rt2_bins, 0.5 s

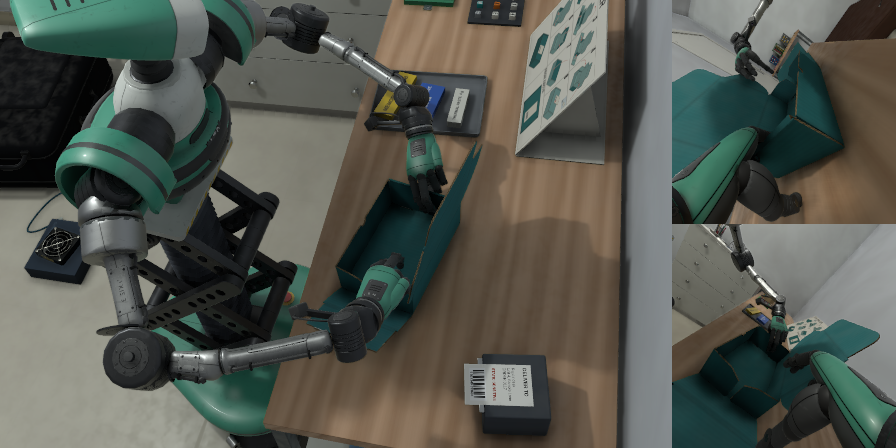R 499 -178 130, 8 37 -92, 8 92 38, 96, tips 17 -12 123, 24 106 124, 6 106 125, -10 40 66, -22 42 54. L 512 134 31, 38 -23 -90, -11 95 -29, 51, tips 15 -13 124, 23 -78 125, 7 -81 125, -10 -41 68, -21 -39 59. Base. Camera 744 -859 1290, -26 56 -79, 95 29 -11

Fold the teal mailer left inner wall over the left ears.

0 92 109 129 128 126 123 59 128 141 129 128 115 129 128 117 128 128 128 128 129 126 133 128 127 139 128 129 124 143 128 122 128 129 126 128 129 119 131 129 131 124 128 128 128 128 128 128
